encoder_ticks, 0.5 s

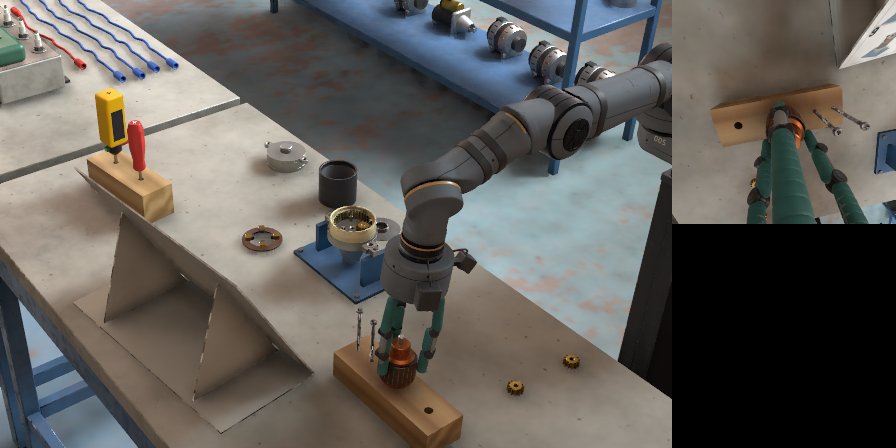R joints -4 5 79 28 -25 80 -56, 765 -4 898, 9 -3 -100, 55 -83 8, 56. Torso joints 832. Base. Camera 1571 839 1953, -51 -64 -57, -79 61 2
1997,2108,2951,2366,1768,2957,1407,56,832,0,0,2048

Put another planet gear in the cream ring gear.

1990,2117,2943,2386,1775,2940,1411,68,832,0,0,2048
